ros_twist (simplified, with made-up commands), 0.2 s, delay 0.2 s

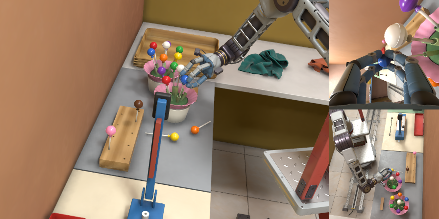R 718 311 213, -41 87 -26, 31 -13 -94, 5, tips 19 -11 145, 18 10 146, -18 15 146, -18 -11 145. Base. Camera -430 751 896, 79 -26 -56, -23 -97 11

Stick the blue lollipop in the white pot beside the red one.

twist: {linear: {x: 0.010, y: 0.002, z: -0.026}, angular: {x: 0.00, y: 0.00, z: 0.00}}
gripper: {position: 0.000}
thumb: {thumb_x: 0.000, thumb_y: 0.000, thumb_z: 0.000}
index: {index_x: 0.000, index_y: 0.000, index_z: 0.000}
middle: {middle_x: 0.000, middle_y: 0.000, middle_z: 0.000}
ring: {ring_x: 0.000, ring_y: 0.000, ring_z: 0.000}
cmd_vel: {linear: {x: 0.000, y: 0.000}, angular: {z: 0.00}}
